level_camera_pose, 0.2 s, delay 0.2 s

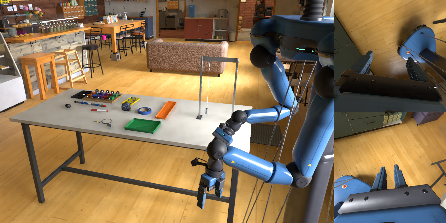R 208 715 1197, -65 71 -29, -70 -39 60, 23. L 165 750 898, -7 100 1, 75 5 65, 94. Base. Camera 1731, 0 38 92, 100 0 0
R552679549435571471430461560023 L541687474493600501575505565094 B500500500

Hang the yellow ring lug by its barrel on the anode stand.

L541687475 B568506499
